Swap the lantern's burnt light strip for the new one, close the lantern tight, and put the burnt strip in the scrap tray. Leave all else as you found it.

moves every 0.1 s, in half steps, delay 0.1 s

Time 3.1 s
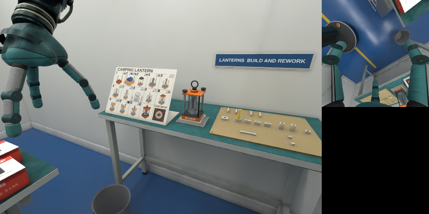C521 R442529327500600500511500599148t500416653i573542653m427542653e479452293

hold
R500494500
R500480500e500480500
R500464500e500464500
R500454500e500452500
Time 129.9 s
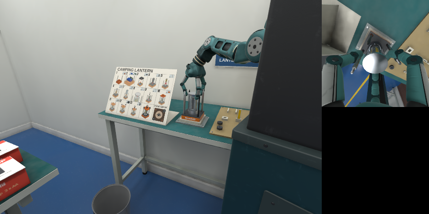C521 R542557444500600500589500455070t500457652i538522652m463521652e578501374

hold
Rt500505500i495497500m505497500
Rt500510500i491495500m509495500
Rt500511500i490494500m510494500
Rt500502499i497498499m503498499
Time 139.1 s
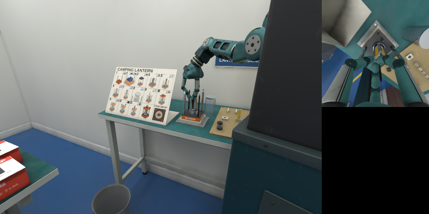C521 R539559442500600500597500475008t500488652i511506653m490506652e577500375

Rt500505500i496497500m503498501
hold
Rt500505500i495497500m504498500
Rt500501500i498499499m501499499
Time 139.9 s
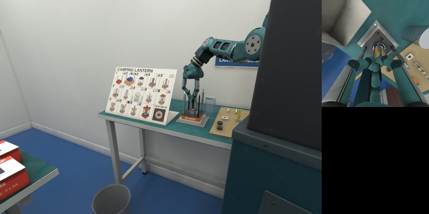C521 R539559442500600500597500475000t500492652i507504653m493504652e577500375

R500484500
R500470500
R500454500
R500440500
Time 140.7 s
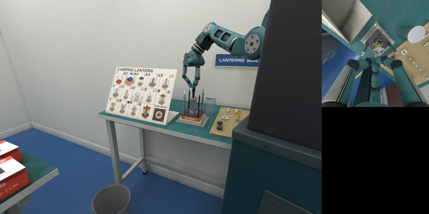C521 R539542442500600501597500475000t500493652i507504652m493504652e576499377

R500488500
hold
hold
hold
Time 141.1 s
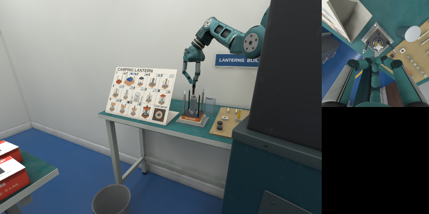C521 R539539442500600500597500475000t500493652i507504652m493504652e576498377

R519500493500508500500
R541498485500516500500
R567498477500524500500
R585498476500528500500
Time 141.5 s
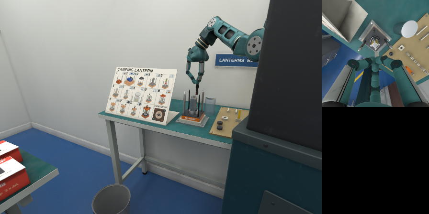C521 R547539440500600501594500465000t500493652i507504652m493504652e580502373

R594504476498522500500
R593512478498514500500
R595520482498504498500
R594524484498498498500
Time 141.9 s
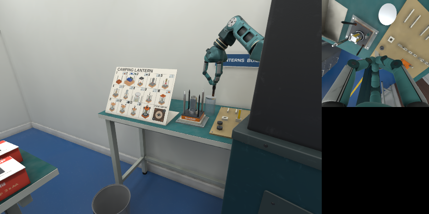C521 R567541435500600500589500455000t500493652i507504652m493504652e589507366

R594524486498496498500
R594526486498496498500
R596526486498496498500
R594526486498496498500
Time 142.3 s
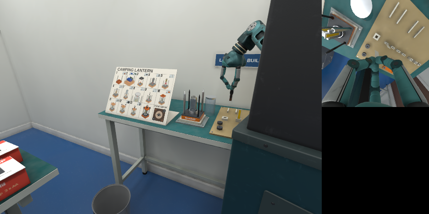C521 R587547432501600499591499458000t500493652i507504652m493504652e596508362

R590530487498496498500
R579538488498496498500
R556554492
R531570495
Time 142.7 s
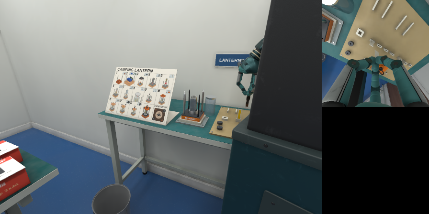C521 R604555429502600498592498460000t500493652i507504652m493504652e601508361

R513568498500498500500
R504556501
R500534502
R500516500
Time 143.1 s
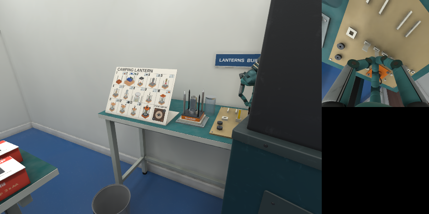C521 R606567429502600498592498461000t500493652i507504652m493504652e602509360

hold
hold
R500500500
hold
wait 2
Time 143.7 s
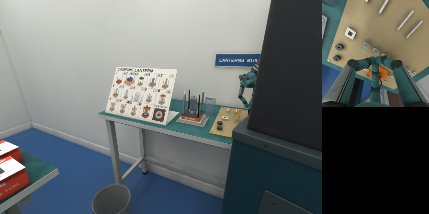C521 R606568429502600498592498461000t500493652i507504652m493504652e602509360

R500500500
R500502500
R500504500
R500506500
R500508500
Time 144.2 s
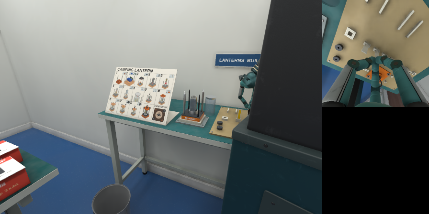C521 R606569429502600498592498461000t500493652i507504652m493504652e602509360

hold
hold
hold
R500508500
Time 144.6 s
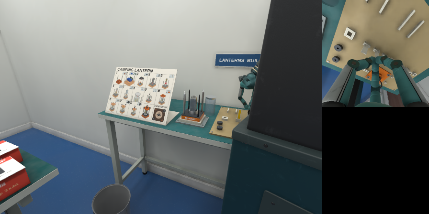C521 R606570429502600498592498461000t500493652i507504652m493504652e602509360

R500516500
R500518500
R500514500
R500508500
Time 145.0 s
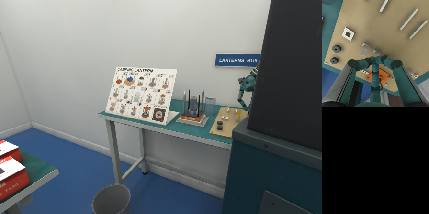C521 R606573429502600498592498461000t500493652i507504652m493504652e602508360

Ri491494494m508494495
R500500500
hold
Rt500505498i493495496m506496497
Rt500502499i498498499m502498499
R500502500t500499500i501500500m499500500
Rt500499500i501501500m499501500
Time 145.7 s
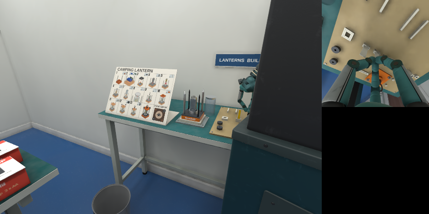C521 R606573429502600498592498461001t500492652i508504653m492505652e602508361

R500498500t500498500i501501500m498501500
R500488500t500497500i502501500m498501500
R498480500502500500500t500496500i504502500m497502500
R487474506504494503500t500496500
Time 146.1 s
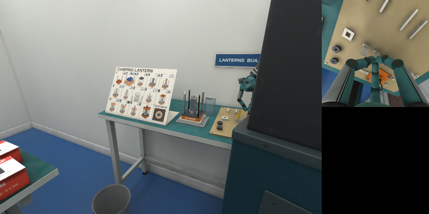C521 R606571429502600499592498461007t500489652i510506653m490506652e602509360

R471472513504488503500
R460478519502484502500t500498500
R458488519500484502500
R471496515500488500500
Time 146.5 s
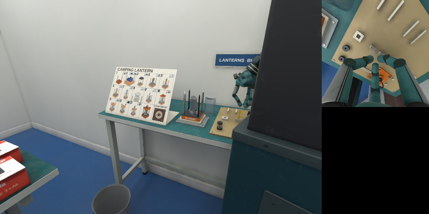C521 R598567433500600500596500470012t500486652i512507653m488507653e600508363

R486500508500494500500
Rm499500500
hold
hold
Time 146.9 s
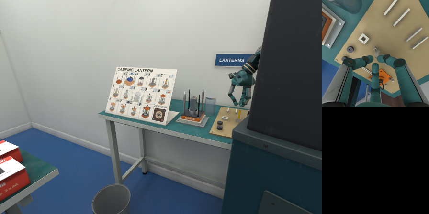C521 R596567434500600500596500473012t500486652i512507653m487507653e600507364

hold
R498520498
R499538496
R501534496
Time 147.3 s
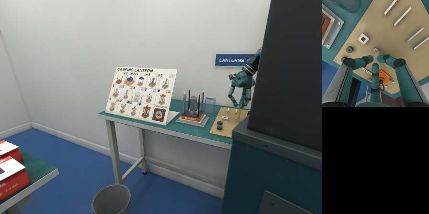C521 R596571433500600500596500473012t500486652i512507653m487507653e600507364

R500518498
R500506500
hold
R500500500
